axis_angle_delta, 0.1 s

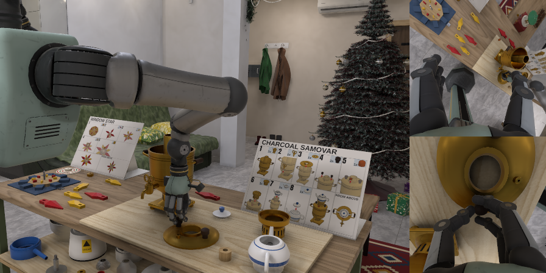R 493 -145 56, -1 -2 -100, -100 -8 1, 20, tips 0 -13 143, 23 0 141, 0 25 148, -23 -1 141. L 358 347 530, 43 -6 -90, 52 -80 30, 126, tips 0 76 145, 23 -74 147, 0 -74 147, -23 -74 147. Base. Camera -381 -818 536, 82 54 -19, 55 -83 1

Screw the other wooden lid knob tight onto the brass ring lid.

right position: -0.1 -0.2 -0.2; rotation: 0.01 -0.04 -1.00 26.0; gripper: 0.5; thumb: 0.0 2.1 -1.1; index: 0.0 0.0 0.0; middle: 0.0 -2.8 -0.9; ring: 0.0 -0.1 0.0
left position: 0.0 0.0 0.0; rotation: 0.65 -0.74 0.18 0.1
base: 0.0 0.0 0.0
